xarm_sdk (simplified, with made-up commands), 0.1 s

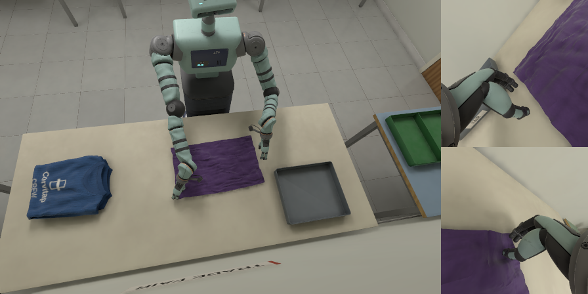R 697 -234 13, 2 -2 -100, 74 -68 3, 25, tips 12 21 105, 18 58 106, 3 59 106. L 544 236 74, 0 0 -100, -100 0 0, 47, tips 12 -9 104, 18 -69 106, 3 -69 106. Base. Camera 955 -130 1202, -39 12 -92, 15 99 6
right.set_servo_cartesian([696.7, -233.6, 13.4, 178.1, 0.1, 47.3])
right.set_gripper_position(265)
right.move_thumb(12.3, 20.6, 104.7)
right.move_index(17.7, 58.0, 105.8)
right.move_middle(3.3, 58.8, 106.0)
left.set_servo_cartesian([544.1, 236.0, 74.2, -179.9, -0.1, -90.2])
left.set_gripper_position(499)
left.move_thumb(12.4, -9.2, 104.3)
left.move_index(18.0, -69.2, 105.6)
left.move_middle(3.2, -69.0, 105.5)
base.move(0.0, 0.0, 0.0)

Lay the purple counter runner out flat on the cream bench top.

right.set_servo_cartesian([695.9, -233.1, 9.9, 178.0, 0.1, 47.3])
right.set_gripper_position(305)
right.move_thumb(11.9, 15.6, 106.0)
right.move_index(17.7, 57.0, 105.8)
right.move_middle(3.3, 57.1, 105.7)
left.set_servo_cartesian([544.7, 236.0, 73.8, -179.9, 0.0, -90.2])
left.set_gripper_position(498)
left.move_thumb(12.4, -8.9, 104.3)
left.move_index(17.9, -69.0, 105.6)
left.move_middle(3.2, -68.3, 105.5)
base.move(-0.1, 0.1, 0.0)
